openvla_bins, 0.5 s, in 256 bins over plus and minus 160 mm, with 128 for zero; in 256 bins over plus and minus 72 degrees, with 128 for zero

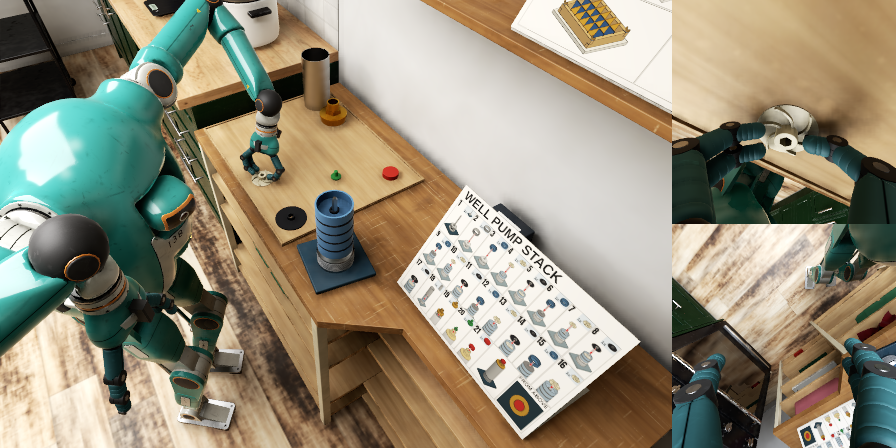R -273 181 635, 1 66 75, 10 -74 66, 126, tips 0 -75 146, 12 74 147, -12 74 147. L -223 -144 1341, -18 77 61, 88 40 -25, 35, tips 0 27 129, 12 -26 130, -12 -25 130. Base. Camera 1730, -1 -66 -75

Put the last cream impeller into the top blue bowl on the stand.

128 128 128 128 128 128 255 128 128 128 128 128 128 128 128 128 128 129 129 128 128 128 52 128 124 128 128 132 128 128 132 128 128 128 128
